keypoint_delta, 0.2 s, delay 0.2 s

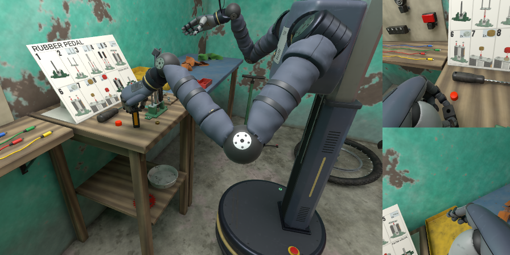R -6 101 1181, -74 57 -36, -48 -7 88, 96, tips 15 -12 123, 21 106 124, 4 106 125, -13 107 122, -28 104 102. L -190 319 713, -11 91 41, 97 0 25, 9, tips 15 -29 124, 15 -63 125, 6 -43 71, -10 -40 62, -21 -39 56. Base. Camera 1190, 1 48 88, 100 -3 0

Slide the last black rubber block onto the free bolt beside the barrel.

R500500500 L500497500491500497509500501t501489498i501509497m500500495r500500496l500499497 B500500500
